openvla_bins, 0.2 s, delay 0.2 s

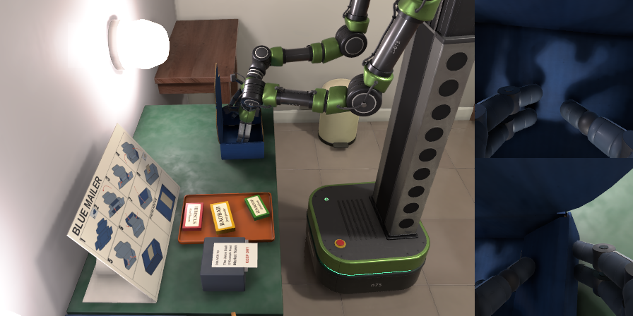R -16 -176 1624, -54 79 29, -16 -44 88, 32, tips 0 -25 146, 12 24 148, -12 24 148. L 15 -73 1554, -17 80 57, -2 -58 81, 17, tips 0 14 143, 12 -19 146, -12 -22 144. Base. Camera 953, -5 -77 -64

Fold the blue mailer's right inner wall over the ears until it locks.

129 132 132 137 129 138 31 128 129 128 128 124 127 128 124 127 128 128 128 128 128 128 48 128 129 128 128 128 128 128 128 128 128 128 128
